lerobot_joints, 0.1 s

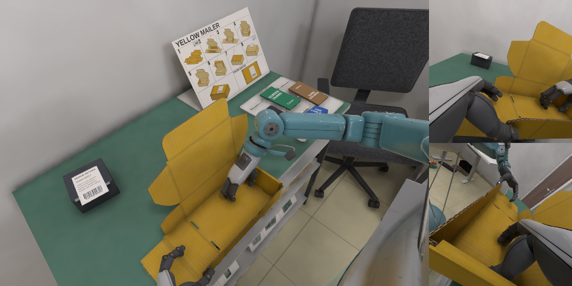R joints 46 42 -50 103 77 -67 -41, 444 -145 818, 1 -2 -100, 14 99 -2, 59, tips 15 10 125, 21 83 125, 4 84 125. L joints -16 13 -6 128 46 -43 32, 383 95 846, 16 -85 -50, -98 -18 -1, 73, tips 15 -4 125, 21 -92 126, 4 -91 125. Torso joints 281. Base. Camera 179 178 1471, 52 -45 -73, -71 -71 -6
{"right_j1.pos": 45.7, "right_j2.pos": 42.1, "right_j3.pos": -50.1, "right_j4.pos": 102.5, "right_j5.pos": 76.6, "right_j6.pos": -67.5, "right_j7.pos": -40.7, "right_grip.pos": 61, "right_thumb_x.pos": 15.0, "right_thumb_y.pos": 10.1, "right_thumb_z.pos": 124.5, "right_index_x.pos": 21.2, "right_index_y.pos": 83.1, "right_index_z.pos": 125.2, "right_middle_x.pos": 4.2, "right_middle_y.pos": 84.3, "right_middle_z.pos": 125.0, "left_j1.pos": -15.9, "left_j2.pos": 12.9, "left_j3.pos": -5.5, "left_j4.pos": 127.7, "left_j5.pos": 45.9, "left_j6.pos": -43.4, "left_j7.pos": 31.7, "left_grip.pos": 76, "left_thumb_x.pos": 15.4, "left_thumb_y.pos": -3.9, "left_thumb_z.pos": 124.8, "left_index_x.pos": 21.0, "left_index_y.pos": -91.6, "left_index_z.pos": 126.1, "left_middle_x.pos": 4.0, "left_middle_y.pos": -91.5, "left_middle_z.pos": 125.4, "t1.pos": 281.3, "forward.pos": 0.0, "left.pos": 0.0, "turn_left.pos": 0.0}

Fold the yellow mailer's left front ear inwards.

{"right_j1.pos": 45.6, "right_j2.pos": 41.5, "right_j3.pos": -51.3, "right_j4.pos": 101.4, "right_j5.pos": 74.7, "right_j6.pos": -67.7, "right_j7.pos": -40.3, "right_grip.pos": 72, "right_thumb_x.pos": 15.0, "right_thumb_y.pos": 6.0, "right_thumb_z.pos": 123.5, "right_index_x.pos": 19.2, "right_index_y.pos": 92.0, "right_index_z.pos": 125.2, "right_middle_x.pos": 4.8, "right_middle_y.pos": 88.7, "right_middle_z.pos": 126.0, "left_j1.pos": -8.6, "left_j2.pos": 11.3, "left_j3.pos": -9.3, "left_j4.pos": 123.2, "left_j5.pos": 39.6, "left_j6.pos": -44.1, "left_j7.pos": 37.7, "left_grip.pos": 64, "left_thumb_x.pos": 15.4, "left_thumb_y.pos": -9.6, "left_thumb_z.pos": 124.8, "left_index_x.pos": 21.0, "left_index_y.pos": -89.5, "left_index_z.pos": 126.1, "left_middle_x.pos": 3.9, "left_middle_y.pos": -89.4, "left_middle_z.pos": 125.4, "t1.pos": 280.9, "forward.pos": 0.0, "left.pos": 0.0, "turn_left.pos": 0.0}
